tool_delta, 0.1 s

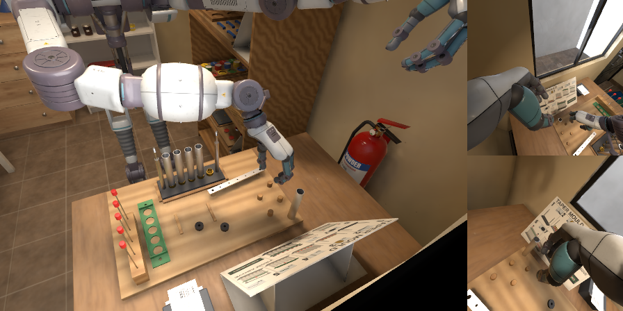R 139 582 520, -2 100 0, 74 2 -68, 42, tips 21 27 153, 33 89 154, 9 90 155. L 371 210 536, -53 85 4, -21 -18 96, 42, tips 22 -27 153, 30 -89 155, 6 -89 154. Base. Camera 807, 3 71 71, 100 -4 0

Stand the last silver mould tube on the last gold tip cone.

R515549514498501495501t500500500m500499500 L500500500500500500501t500500500i500501500m500499501 B500500500
